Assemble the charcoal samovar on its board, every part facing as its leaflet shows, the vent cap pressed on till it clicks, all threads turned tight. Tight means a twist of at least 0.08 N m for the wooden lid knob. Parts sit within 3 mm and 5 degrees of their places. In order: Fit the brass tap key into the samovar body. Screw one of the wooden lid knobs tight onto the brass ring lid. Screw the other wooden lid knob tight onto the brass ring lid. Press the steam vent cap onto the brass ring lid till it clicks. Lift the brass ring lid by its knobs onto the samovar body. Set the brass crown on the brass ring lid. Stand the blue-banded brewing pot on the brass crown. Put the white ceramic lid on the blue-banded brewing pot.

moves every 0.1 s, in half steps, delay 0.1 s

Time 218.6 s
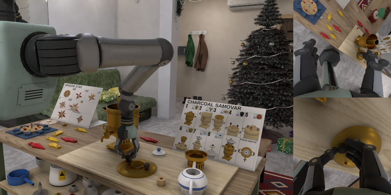C511 R478621527500600499600500496023t500480645i523515646m500521648r477514647e512503479 L360503568529590533595470498126t500576645i523426647m500426647r477426647e274456509

Rt500505498i500498499m500494498r500498499
R494502498500502500500t500515493i500493497m500487496r500493497
R496500498502516500500t500526488i500489495m500482494r500488495
R496500500502534500500t500526487i500489495m500480493r500488495
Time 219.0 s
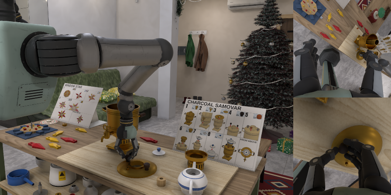C511 R478621527500600500600500491021t500484644i523509644m500523647r477508644e512504479 L360503568529590533595470498126t500576645i523426647m500426647r477426647e274456509

R500500500502564500500i500492497m500477492
R502500502502592500500m500474491r500495498
R504500502502602500500t500521489i500497500m500473491
R504500500502602500500m500472491e505520492
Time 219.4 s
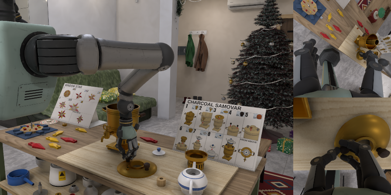C511 R478621528500600500577499436020t500487643i523501641m500525647r477499641e513509478 L360503568529590533595469498126t500576645i523426647m500426647r477426647e274456509

R506500500502606500500r500499500
R506500500502606500500
R506500499502606498500
R504500496504604498500
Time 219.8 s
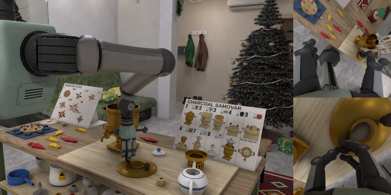C511 R479621529500600499508499400020t500487643i523500641m500525648r477499641e514513476 L360503568529590533595469498126t500576645i523426647m500426647r477426647e274456510

R504500496504604498500t500520490r500501501
R504500494502604500500
R504500494502606498500t500521489r500499500e505518486
R502502494504604498500
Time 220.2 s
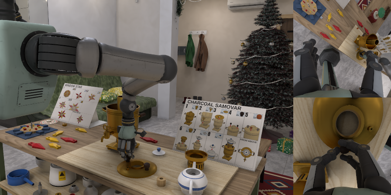C511 R480621529500600499435499424020t500487643i523500641m500525648r477499641e515518473 L360503568529590533595470498126t500576645i523426647m500426647r477426647e274456510

R501502492504604498500
R501502492502604498500e503510492
R499504492502606498500e500496502
R499504492502606496500t500522489i500499500m500471490
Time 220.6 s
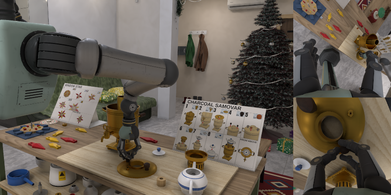C511 R481621528499600500400499493020t500487643i523500641m500525648r477498641e516520471 L361503568529590533595470498126t500576645i523426647m500426647r477426647e274456510

R497504492502604496500e500500500
R497506492502604498500e498500504
R495506494500606498500e498500504
R495506494500600498500e495502508
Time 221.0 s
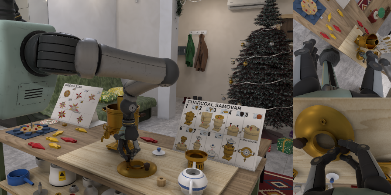C511 R481621526500600500419500558020t500487643i523499641m500525648r477498641e516520470 L360503567529590533595470498126t500576645i523426647m500426647r477426647e274456510

R494506496500582498500
R494506496500566498500
R494506498500558498500e498496506
R496506498500556498500e495492512
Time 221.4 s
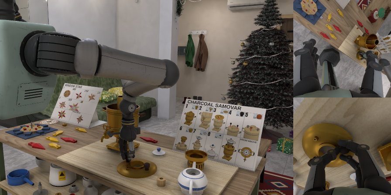C511 R480622526500600500465500594020t500487643i523499641m500525648r477498641e516521469 L360503568529590533595470498126t500576645i523426647m500426647r477426647e274456510

R494506498500556500500
R492506499500556500500
R492504499500556500500t500520490m500469489e496510504
R494502500500552500500e495496510
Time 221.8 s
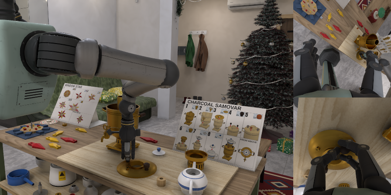C511 R479622526500600500506500600020t500488643i523499641m500525648r477498641e516521470 L361503568529590533595470498126t500576645i523426647m500426647r477426647e274456510

R494498500500534500500i500499499m500468488
R496494500500514498500e497486510
R498494498500514498500
R498496500500522500500m500466487r500499500
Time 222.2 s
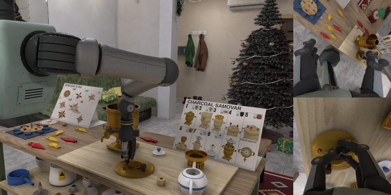C511 R479622526500600500529500596020t500488643i523498640m500526648r477498641e516520471 L360503568529590533595470498126t500576645i523426647m500426647r477426647e274456510

R498498498500528500500
R498496498500526500500
R498496498500516500500
hold
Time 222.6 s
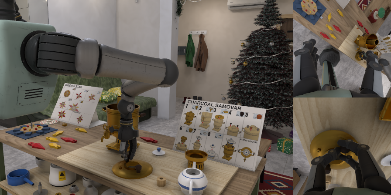C511 R478622526500600500544500590020t500488643i523498640m500526648r477497641e516521471 L360503568529590533595470498126t500576645i523426647m500426647r477426647e274456510

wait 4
R500496498
hold
hold
hold
Rt500519492m500465486
hold
hold
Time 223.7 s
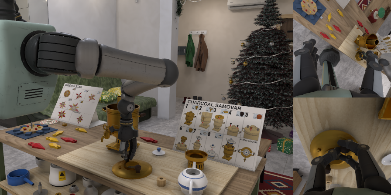C511 R478621526500600500545500590020t500488643i523498640m500526648r477497641e516521471 L360503568529590533595470498126t500576645i523426647m500426647r477426647e274456510

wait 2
Rt500510496m500481495
Rt500500499m500499500
Rt500499500i500501500m500501500r500501500
hold
Rt500499499i500502500m500500499r500502500
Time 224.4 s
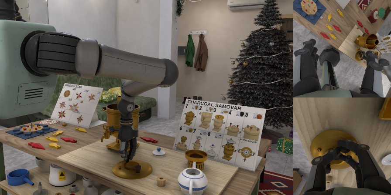C511 R478621526500600499545500589024t500487644i523498640m500529649r477498641e516521471 L360503568529590533595470498126t500576645i523426647m500426647r477426647e274456510

Ri500503500m500500499r500502500
Rt500495500i500507501m500503499r500506501
Rt500490501i500517505m500505499r500517504
Rt500487501i500522505m500506498r500520504
Rt500488501i500524506r500521504
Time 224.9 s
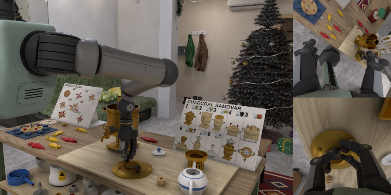C511 R478621526500600499545500589030t500483644i523504641m500531648r477504642e516521471 L360503568529590533595470498126t500576645i523426647m500426647r477426647e274456510

Ri500525503m500501499r500515502
R500498496i500511502m500499500
R500494496i500502500m500498500r500505501
R500488498i500496500m500497500
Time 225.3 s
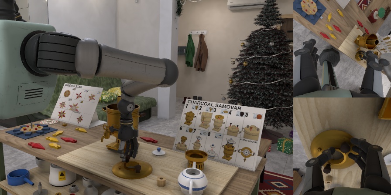C511 R478621526500600499545500589045t500472645i523532647m500534647r477525646e516521471 L360503568529590533595470498126t500576645i523426647m500426647r477426647e274456510

R498476498m500497500
R498466498m500496500e504472502
R500458498e504462504
R500456498m500497500e504458502
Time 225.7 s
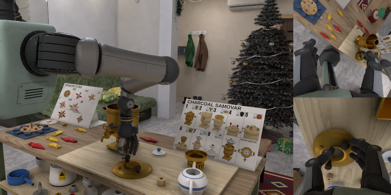C511 R478616526500600500545500589042t500471645i523528647m500530647r477527647e517515471 L360503568529590533595470498126t500576645i523426647m500426647r477426647e274456510

R500464498e502468502
R500476498m500498500e500480504
R500486498
hold
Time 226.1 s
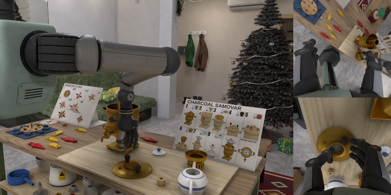C511 R478609526500600500545500589039t500471645i523528647m500528647r477527647e517510471 L360503568529590533595470498126t500576645i523426647m500426647r477426647e274456510

hold
hold
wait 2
R500502498
hold
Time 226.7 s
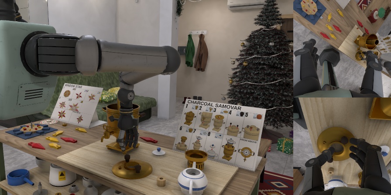C511 R478609526500600499545500590039t500471645i523528647m500527647r477527647e517510471 L360503568529590533595470498126t500576645i523426647m500426647r477426647e274456510

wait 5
Li500498499r500498499
Li500491496r500491496
Li500483491r500483491
Li500481489r500481489
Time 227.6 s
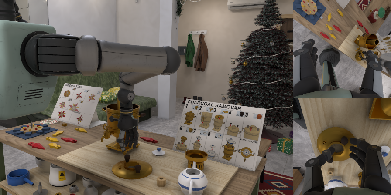C511 R478609526500600499545500590039t500471645i523528647m500527647r477527647e517510471 L360503568529590533595470498126t500576645i523421644m500426647r477421644e274456510

Li500481487r500481487
Li500486490r500486490
Li500492494r500492494
Li500496497r500496497
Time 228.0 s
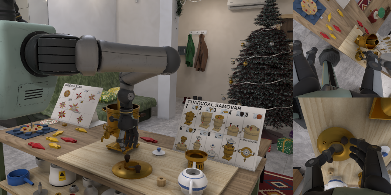C511 R478609526500600499545500590039t500471645i523528647m500527647r477527647e517510471 L360503568529590533595470498126t500576645i523399631m500426647r477399631e274456510

hold
R506496495
R519494490
R538490481
R557486471e522472458
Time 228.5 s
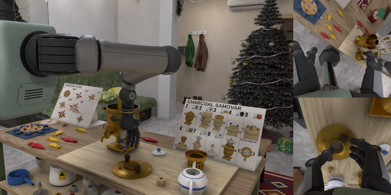C511 R482608524500600499545500590039t500471645i523528647m500527647r477527647e519509467 L360503568529590533595469498126t500576645i523397629m500426647r477397629e274456510

R575480462e527460446
R592476455e528470430
R598476452500502502500e529482420
R600474452e522482424
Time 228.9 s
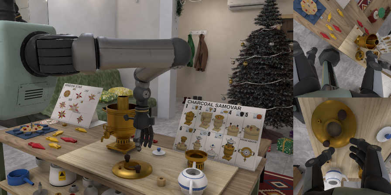C511 R501604516500600500545500589039t500471645i523528647m500527647r477527647e525503453 L360503568529590533595469498126t500576645i523397629m500426647r477397629e274456509

R600474452e516480433
R600476452
R594476458
R582480461500500500500
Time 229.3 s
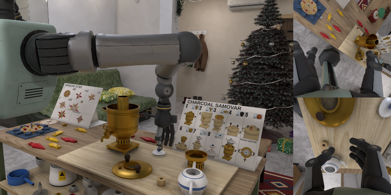C511 R521599507500600500545500589039t500471645i523528647m500527647r477527647e527500441 L361503567529590533595470498126t500576645i523397629m500426647r477397629e273456510

R563484469
R542488477
R523492488
hold
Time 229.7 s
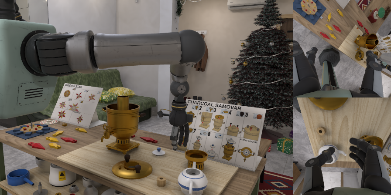C511 R534596501499600500545500589039t500471645i523528647m500527647r477527647e528499433 L361503567529590533595470498126t500576645i523397629m500426647r477397629e273456510

hold
hold
hold
hold
hold
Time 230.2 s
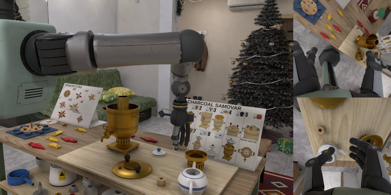C511 R534596501500600500545500589039t500471645i523528647m500527647r477527647e528499433 L361503567529590533595470498126t500576645i523397629m500426647r477397629e274456510

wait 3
L498498500500500498500
L498498504498502496500
L499498508497502492500
L499498512497502488500e489524509
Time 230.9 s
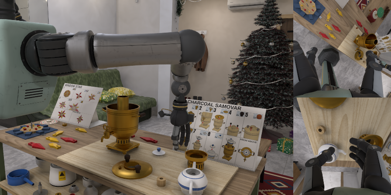C511 R534596501500600500545500589039t500471645i523528647m500527647r477527647e528499433 L361503569533589531594466498126t500576645i523397629m500426647r477397629e272458511

L501500516497504484500e485532511
L500498520496504482500
L502500524496506480500
L506502529496508478500
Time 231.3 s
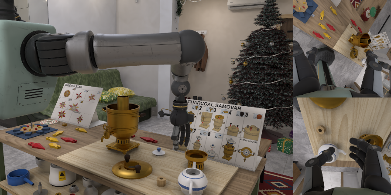C511 R534596501500600500545500589039t500471645i523528647m500527647r477527647e528499433 L362503572543586528590456496126t500576645i523397629m500426647r477397629e270464513

L511506533494510475500
L515508537494510473500
L519512540494510473500
L527516540494514473500e500564548
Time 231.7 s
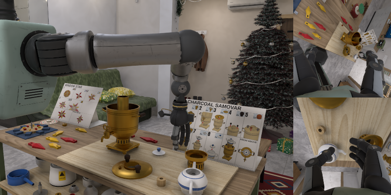C511 R534596502500600500545500589039t500471645i523528647m500527647r477527647e528499433 L365504580561577520579440492126t500576645i523397629m500426647r477397629e266477521

L537520541496516474500e511570561
L547524542496516474500e517572566
L557528539496518476500e525564566
L569530536498520480500e538558575
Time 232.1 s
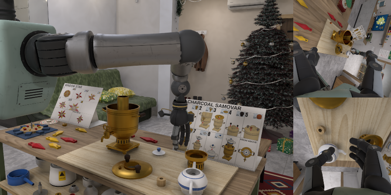C511 R534596502500600500545500589039t500471645i523528647m500527647r477527647e528500433 L375509590577564508564425486126t500576645i523397629m500426647r477397629e268492533

L582534533499520482500
L592536528501522486500e558546577
L603538521503522488500e568538580
L609536513507524493500e578524579
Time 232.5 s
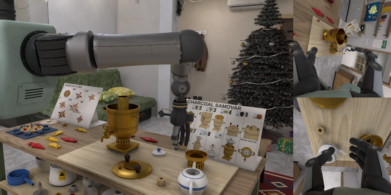C511 R534596502500600500545500589039t500471645i523528647m500527647r477527647e528499433 L394516597584554494551417476126t500576645i523397629m500426647r477397629e278503550

L614542505508524497500e584510571
L614538499512524501500e591494566
L611540495516522505500e591484562
L607540493519522508500e596478554
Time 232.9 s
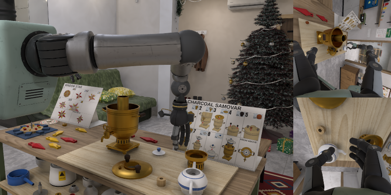C511 R534596502500600500545500589039t500471645i523528647m500527647r477527647e528500432 L422526598582554481544420459126t500576645i523397629m500426647r477397629e301505569

L599540492523522510500e597468544
L589538495525520512500e594456534
L578534498529518514500e590450526
L566530505531518515500e589444515
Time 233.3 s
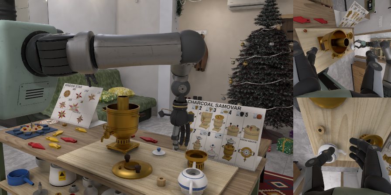C511 R534596501500600500545500589039t500471645i523528647m500527647r477527647e528499432 L442535597573565479542433439126t500576645i523397629m500426647r477397629e321496576

L555526511533516517500e586440507
Re499494508 L545520520535514517500e580440501
L534514525535512517500e573442494
L526506530535510517500e567446489
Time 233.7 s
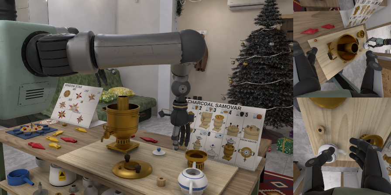C511 R534596501500600500545500589039t500471645i523528647m500527647r477527647e528499432 L452540601563577488541453422126t500576645i523397629m500426647r477397629e334486577

L517498536533508515500e561448485
L511492537531508515500e554452482
L507488537529506512500e548458482
L503484534527506510500e542462481
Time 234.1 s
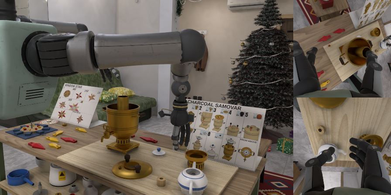C511 R534596501500600500545500589039t500471645i523528647m500527647r477527647e528499432 L456540610553585505539481410126t500576645i523397629m500426647r477397629e348472573

L500482530523504510500e536468483
L498482526519502510500e531478487
L498484520513502507500e525484488
L497488514510502503500e519488492
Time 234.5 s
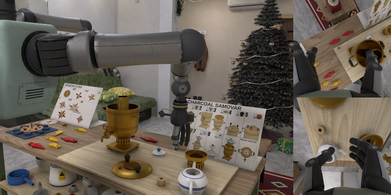C511 R534596501500600500545500589039t500471645i523528647m500527647r477527647e528499432 L456536617547587516537497407126t500576645i523397629m500426647r477397629e353466570

L495494508
L496498502502500500500
hold
L498498498
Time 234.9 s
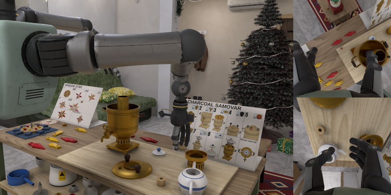C511 R534596501500600500545500589039t500471645i523528647m500527647r477527647e528499432 L456536618547587518537500407126t500576645i523397629m500426647r477397629e354465569

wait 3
L494498498
L494496498
hold
L496498498
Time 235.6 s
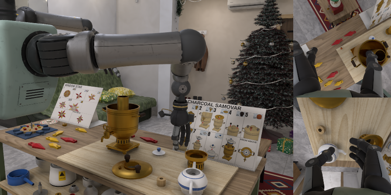C511 R534596501500600500545500589039t500471645i523528647m500527647r477527647e528499432 L456536618547587518537500407126t500576645i523397629m500426647r477397629e354465569

hold
hold
L496508498t500496500m500504500
L496522498t500493500m500508500
L496544500t500490500m500510500
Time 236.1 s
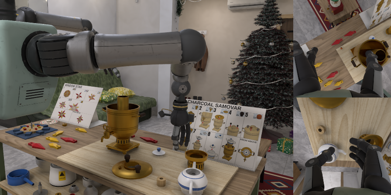C511 R534596501500600500545500589039t500471645i523528647m500527647r477527647e528499432 L456537618547587518537500407126t500573645i523397629m500429647r477397629e353465569

L496570500502500500500t500489500m500510500
L496594500t500491500m500510500
L496610500t500492500m500510500
L496618500t500494500m500511500
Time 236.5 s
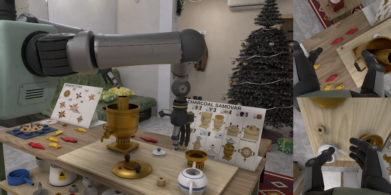C511 R534596501500600500545500589039t500471645i523528647m500527647r477527647e528499432 L456557618546587519537500407100t500561646i523397629m500443647r477397629e354475574

L496622500t500494499m500511500
L496620500t500494499m500511500
L496618500t500493499m500511500
L496618500502500500500t500492500m500512500
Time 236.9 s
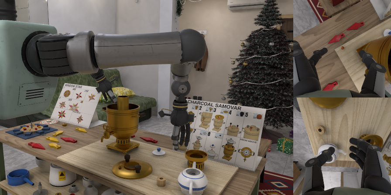C511 R534596501500600500545500589039t500471645i523528647m500527647r477527647e528499432 L456584618547587518537500407080t500554645i523397629m500456647r477397629e358489577

L496618500t500491500m500512500
L496610498t500491500m500512500
L496598498t500491500m500510500
L496572500t500491500m500505500
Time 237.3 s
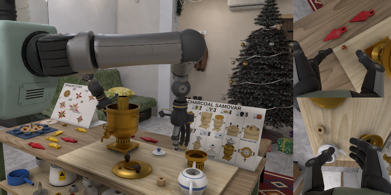C511 R534596501500600500545500589039t500471645i523528647m500527647r477527647e528499432 L455606618546587519537500407060t500546645i523397629m500468647r477397629e362501578

L496548498t500491500m500504500
L496524500t500490500
Lt500489500
Lt500496499i500501501m500507498r500501501
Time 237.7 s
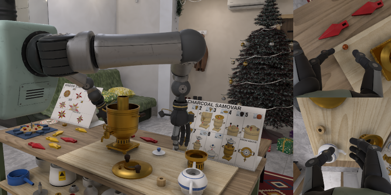C511 R534596501500600500545500589039t500471645i523528647m500527647r477527647e528499432 L455616618547587519537500407043t500534645i523397629m500473647r477397629e364509577

L498498498t500488497i500503503m500521493r500503503
Lt500498500i500501500m500499500r500501500
Lt500496500m500499501
Lt500500501i500498498m500489503r500498498
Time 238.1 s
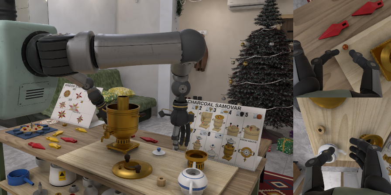C511 R534596501500600500545500589039t500471645i523528647m500527647r477527647e528499432 L455616618547587519537500407031t500528644i523399631m500480645r477399631e364509577

Lm500494501
hold
hold
hold
L502502498
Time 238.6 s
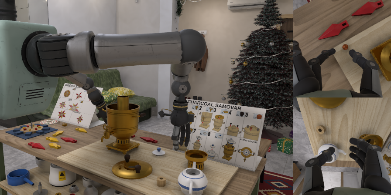C511 R534596501500600500545500589039t500471645i523528647m500527647r477527647e528499432 L455616618546587519537500407036t500528645i523397629m500474646r477397629e364509577

L506508497
L512518495
L515524493
L515530493
